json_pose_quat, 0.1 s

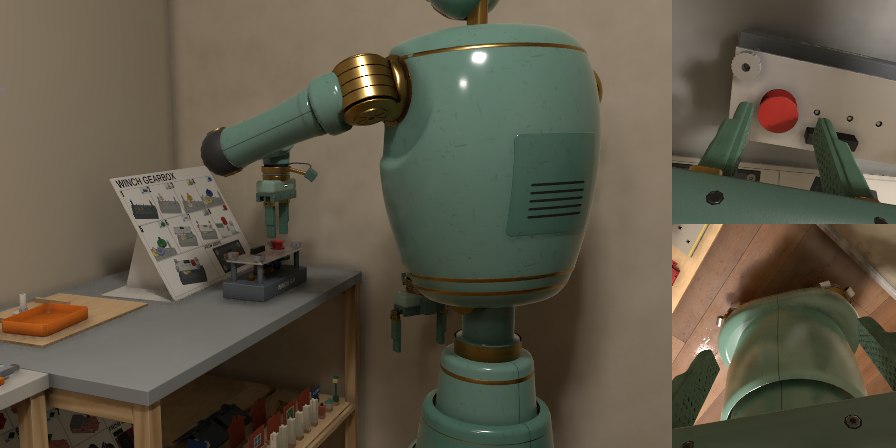R 283 -39 683, 0 0 -100, 0 -100 0, 110. L 503 215 932, -1 0 -100, -61 80 1, 48. Base. Camera -1011 868 1202, 87 -47 -15, -47 -88 0
{"right": {"position": [0.283, -0.039, 0.683], "rotation": [0.000, 1.000, 0.000, 0.000], "gripper": 0.110}, "left": {"position": [0.503, 0.215, 0.932], "rotation": [0.007, 0.320, -0.947, -0.002], "gripper": 0.048}, "base": [0.000, 0.000, 0.000]}

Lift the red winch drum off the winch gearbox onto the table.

{"left": {"position": [0.507, 0.212, 0.926], "rotation": [0.002, 0.330, -0.944, 0.002]}}
